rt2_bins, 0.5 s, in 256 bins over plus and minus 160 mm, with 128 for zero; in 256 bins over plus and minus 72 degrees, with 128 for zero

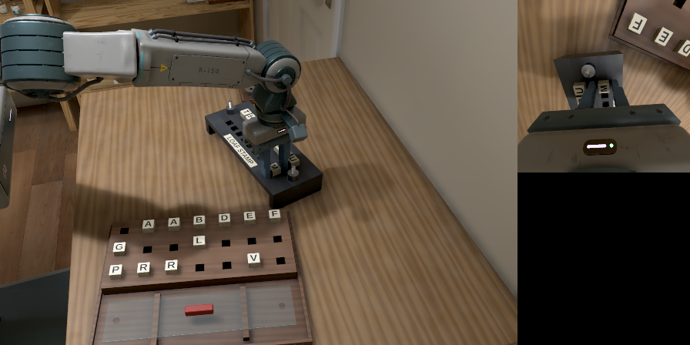R 681 -231 60, 0 0 -100, -98 -22 0, 30. Camera 448 -896 697, 21 70 -68, 95 -31 -2

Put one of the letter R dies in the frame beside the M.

0 90 104 161 128 128 148 186
